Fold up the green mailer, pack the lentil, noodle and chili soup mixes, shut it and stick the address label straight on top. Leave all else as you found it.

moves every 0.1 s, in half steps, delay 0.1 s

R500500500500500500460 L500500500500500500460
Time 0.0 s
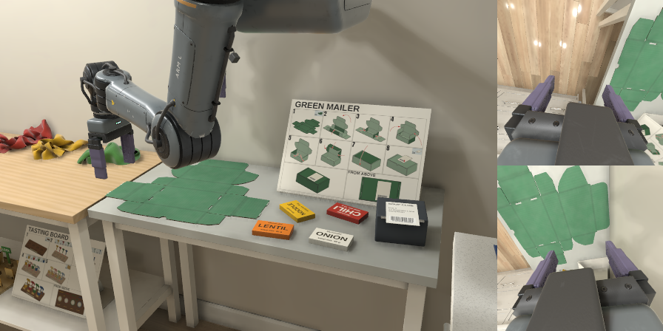C521 R472583616500600500538500592094e538485604 L422597503500600500538500593094e477554433

R484502480502492500460 L490498487499508506460
R460504447502480502460 L470494462500520514460
R445508423501474504500 L458492446500526520500
R443508420503472504460 L457490444499528522460
R443506424503470504460 L460490449501528522460
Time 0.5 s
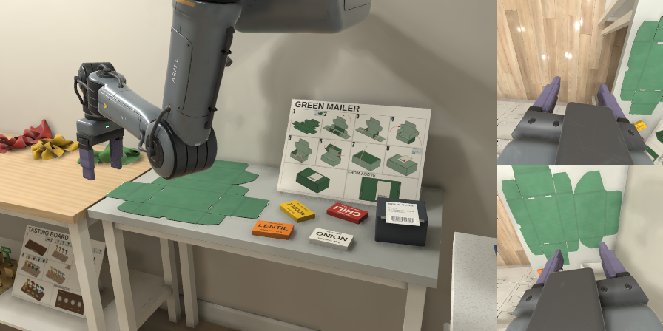C521 R462585601497600502521498598056e531487603 L414595493486599501554507584059e476556422

R443508424503470504460 L460492447502528520460
R443508422504472502460e443504487 L458492446500528520460
R443508422504472502464 L458490448499528522470
R443506422503472504500 L456488448501528522500
R445508421503472504500 L458490446501528522500
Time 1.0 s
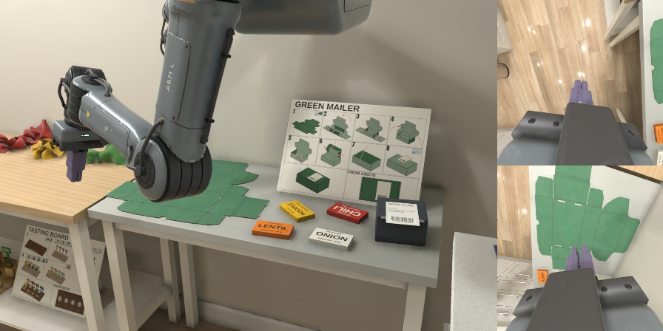C521 R446587580493600504493495600000e515490599 L403592479467594508572520567000e475558405

R445506423503472504500 L460492449499526522500
R441506424503472504500 L460490451499526522500
R441506424503472504500e436506464 L460488451502528520500
R443506422503470504500e434502460 L462490449502528520500
R461504443504478502500 L470492462500520516500
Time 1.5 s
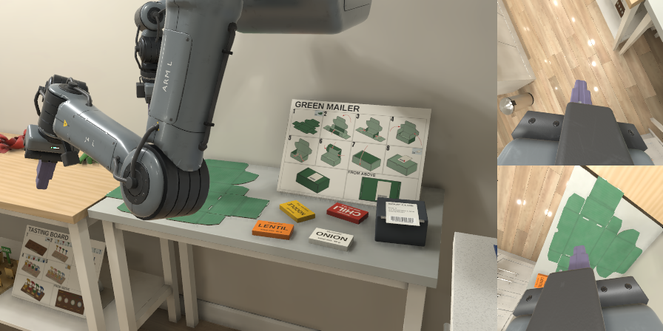C521 R432588560488599505469491595000e501492591 L393590466453586518581534548000e476557391

R483502476
R498500500
hold
L500500498500500500500
hold
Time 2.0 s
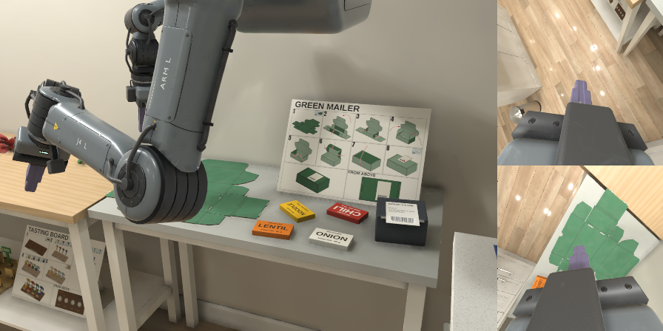C521 R428589555487599506463490592000e494493587 L390589463450584521582538543000e476555385

hold
B501502496
B503505490
B505509483
B507512476
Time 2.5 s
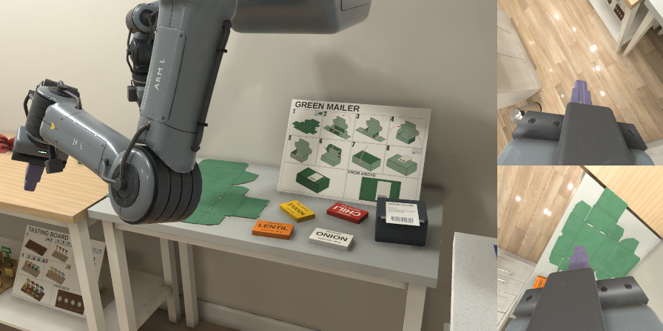C521 R429589556487599506465490593000e496493587 L388589465450584522583538540000e472555385

B509515469
B511518463
B512521457
B514523452
B516525447
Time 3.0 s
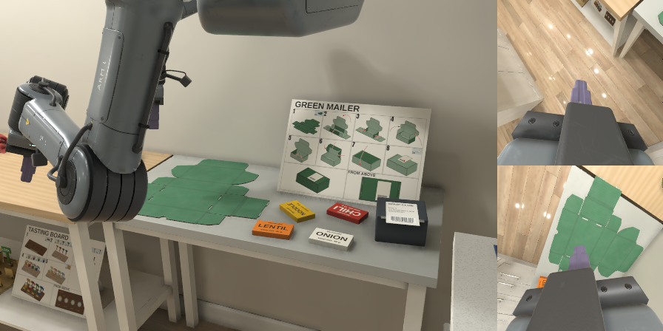C521 R434589562488599508478490597000e504493584 L382589477454584528588538529000e456555387

B518528441
B519531436
B520532433
B522534430
B523535426
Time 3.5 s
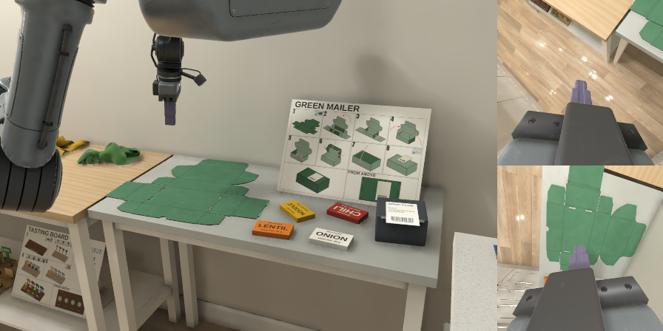C521 R445589572490599510502490599000e517493577 L374589502462584539592538507000e425555396

B524537422
L500500500 B525538421
B525538420
B525538418
B526539417
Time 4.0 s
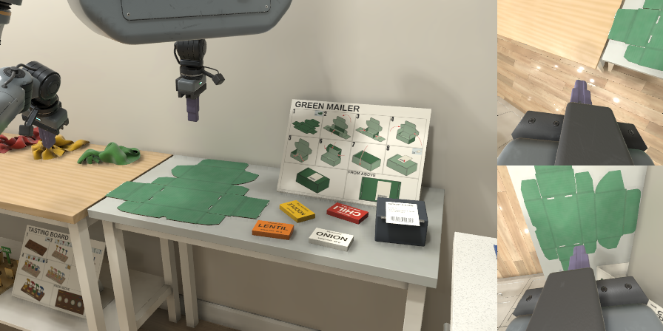C521 R463589580494599513535490593000e534493559 L373589538477584549589538476000e383555423

B526539418
B525538419
B525538420
B524537422
B523536424
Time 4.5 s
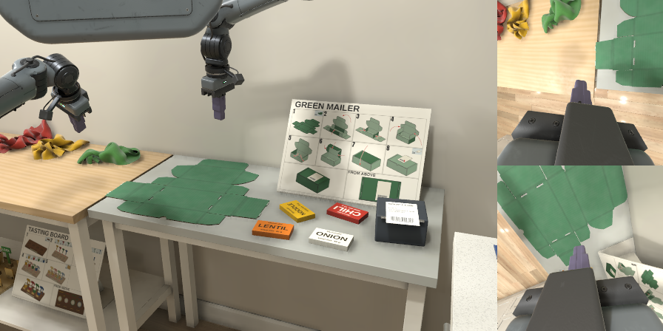C521 R480589582498599514560490580000e542493544 L381589568492584554579538452000e361555451

B522535427
B521533430
B520531434
B519529438
B517527443
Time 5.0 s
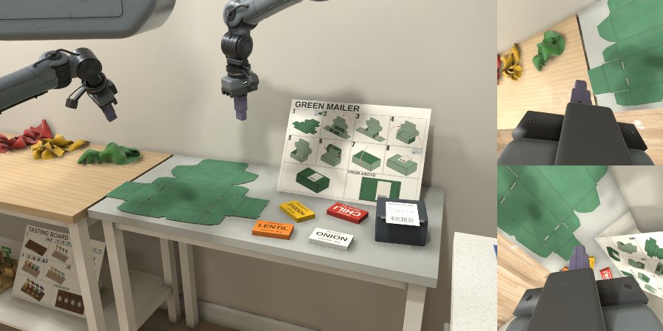C521 R497589580502599514579490560000e545493526 L397589592507584554563538432000e346555486

B516525449
B514523454
B512520459
B510517466
B508513472
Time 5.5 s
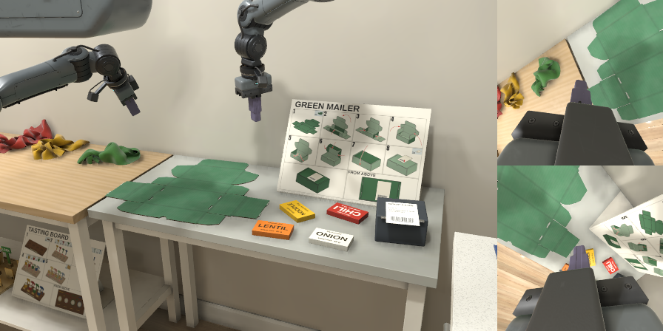C521 R507589576504599513589490545000e544493513 L411589606516584552549538422000e341555512

B506510479
B504507485
B502504492
hold
hold
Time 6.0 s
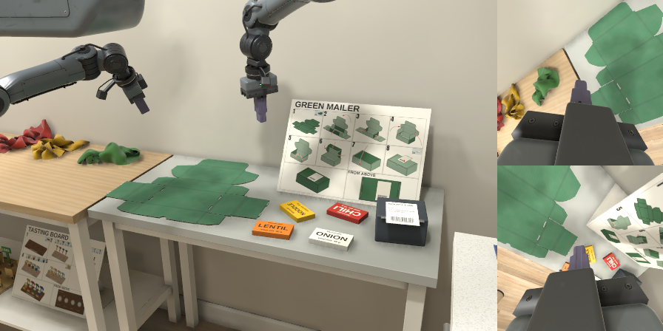C521 R510589574505599513591490539000e543493508 L417589610520584551545538419000e341555523

hold
Le488492517
Le475482537
Le472476549
Le474472551
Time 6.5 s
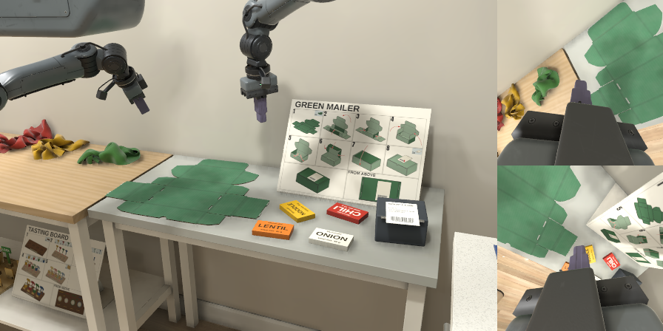C521 R510589574505599513591490539000e544493508 L417589610519584551545539419000e338553527

Le474468551
Le475464553
Le477460556
L500500500e479456558
Le483454558
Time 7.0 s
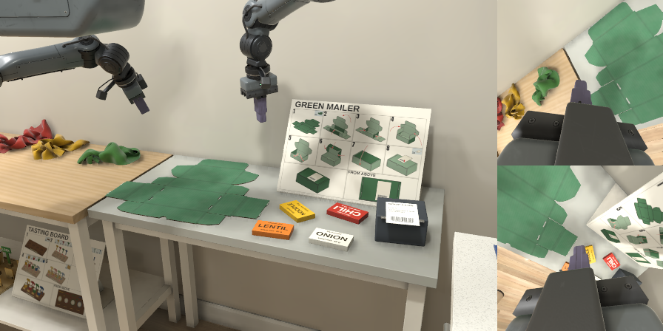C521 R510589574505599513591490539000e543493508 L417589610519584551545539419000e330543542

Le485450557
Le489448553
Le492446551
Le496446550
Le500446546
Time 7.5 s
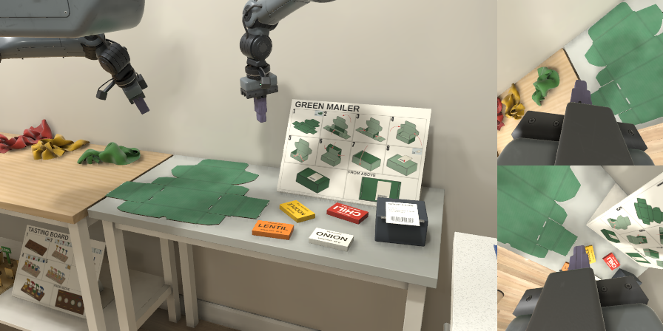C521 R510589574505599513591490539000e543493508 L417589610520584551545539419000e325526560

Le503446543
Le507444541
Le509442541
Le513446538
L500500500e516446534
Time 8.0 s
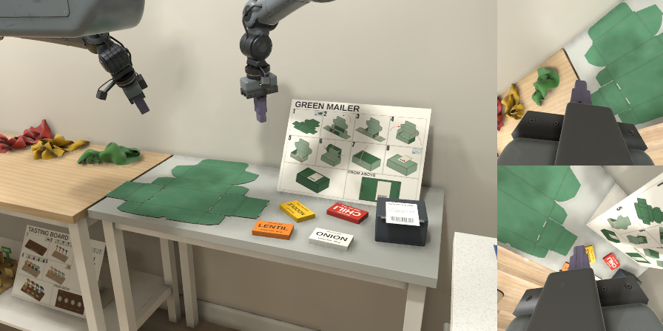C521 R510589574505599513591490539000e543493508 L417589610520584551545539419000e327511571

Le520444533
Le522444533
Le528442532
Le531440530
Le535444525
